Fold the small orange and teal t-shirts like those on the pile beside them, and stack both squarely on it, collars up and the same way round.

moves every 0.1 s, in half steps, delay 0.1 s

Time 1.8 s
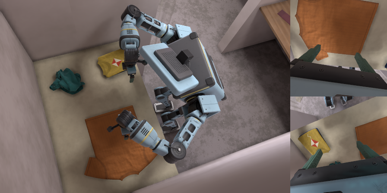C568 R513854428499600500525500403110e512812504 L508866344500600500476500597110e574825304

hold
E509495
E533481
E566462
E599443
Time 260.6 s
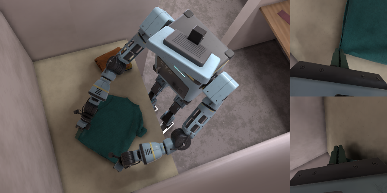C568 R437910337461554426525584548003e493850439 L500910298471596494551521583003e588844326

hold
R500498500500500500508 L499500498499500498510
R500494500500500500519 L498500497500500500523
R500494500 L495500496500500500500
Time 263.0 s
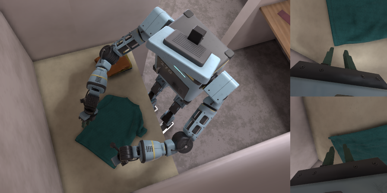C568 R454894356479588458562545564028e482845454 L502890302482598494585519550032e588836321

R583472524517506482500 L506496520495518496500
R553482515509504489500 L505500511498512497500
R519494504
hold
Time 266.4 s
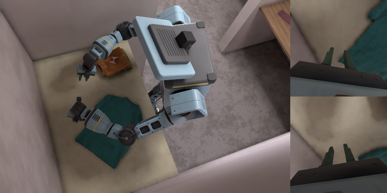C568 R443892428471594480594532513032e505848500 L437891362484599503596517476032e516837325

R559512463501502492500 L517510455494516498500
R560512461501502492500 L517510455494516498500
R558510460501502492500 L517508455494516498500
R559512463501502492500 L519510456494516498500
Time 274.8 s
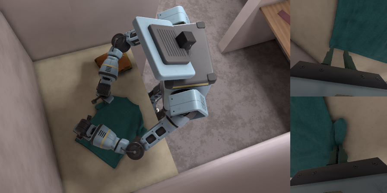C568 R477916402500600500417500556005e499842474 L447896337487599497585510448032e526837310

R503506499
hold
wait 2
R503492499505500504500
R504478500509500510500
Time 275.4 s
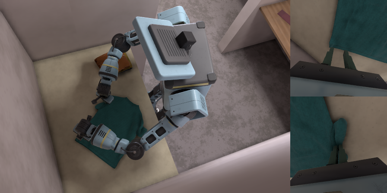C568 R477915402498600501417498556004e499841474 L447896337487599497585510448032e526837310

R503468497510500513495
R503466497508500512500
R503468497508500512500
R505470498510500513500
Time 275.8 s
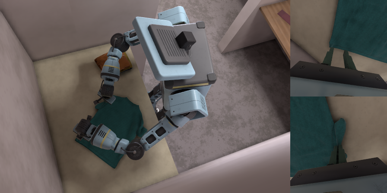C568 R478909402490599507418488556003e497839472 L447896337487599497585510448032e526837310

R505470498510500513500
R506470496510500513500
R508472495510500513500
R510474495508500512500
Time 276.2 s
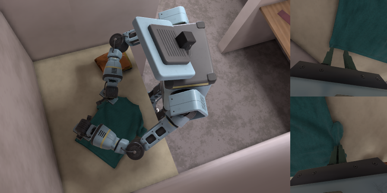C568 R479902401480597514420476555003e496835470 L447896337487599497585510448032e526837310

R511474494508500512500
R509476493508500512500
R506484496506500507500
hold
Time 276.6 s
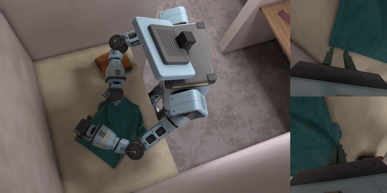C568 R481896399472594519422466553003e496832465 L447896337487599497585510448032e526837310

hold
hold
hold
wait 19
R506484496502500505500
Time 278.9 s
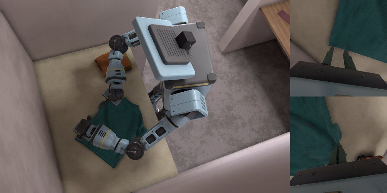C568 R481897399472594520422466553003e496832465 L447896337487599497585510448032e526837310

R511468494505500508500
R512464492505500508500
R509470493506500507500
R507474494506500507500
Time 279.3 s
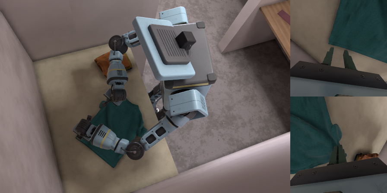C568 R483890398467592522424461552003e495829462 L447896337487599497585510448032e526837310

R506480496505500508500e496476483
R504486500505500508500e493474484
R501490498506500507500e495478485
R500496500e499488491
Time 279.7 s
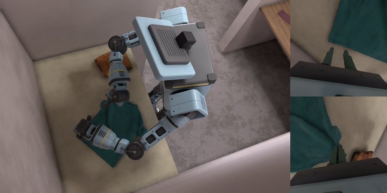C568 R485886397462589526426454550003e494825458 L447896337487599497585510447032e526837310

hold
hold
hold
R500500500499500502500
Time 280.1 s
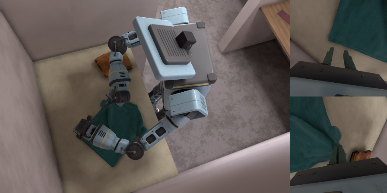C568 R484886397462588527427453550003e494824458 L447896337487599497585510448032e526837310

hold
hold
hold
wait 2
R497516503495500492500
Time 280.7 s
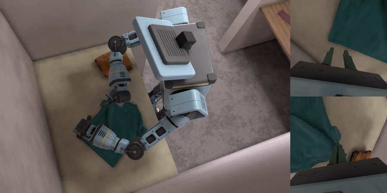C568 R484886397461588526427453550003e494824458 L447896337487599497585510448032e526837310

R494532504489500483500
R494538504488500480500
R501538498486498482500
R512538492485500479500
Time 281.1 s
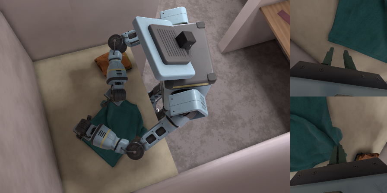C568 R484894398473595518422468553003e494828464 L447896337487599497585510448032e526837310

R520538486483500476500
R526538482483500476500
R530534477483500476500
R530530479488500482500
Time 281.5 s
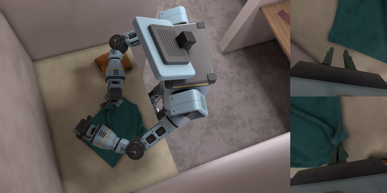C568 R489902394491599507418489556003e496835466 L447896337487599497585510448032e526837310

R526528482493500491500
R526526482494500493500
R524524482494500493500
R524520482496500494500
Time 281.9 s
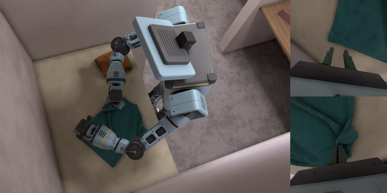C568 R494907391497600502417496556002e498838466 L447896337487599497585510448032e526837310

R524518483496500494500
R514510491
hold
hold
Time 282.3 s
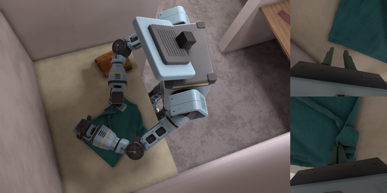C568 R498910388500600500417500556002e501841464 L447896337487599497585510448032e526837310

hold
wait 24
R491500507504500506500
R480500514508500512500
R475500516511500515500
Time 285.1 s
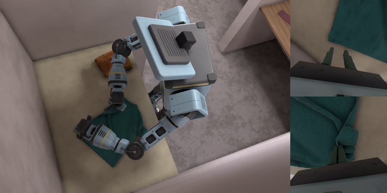C568 R497910389497600502417496556002e500841464 L447896337487599497585510448032e526837310

R474500518511500515500
R474498518509500514500
R474498518509500514500
R476500517509500514500
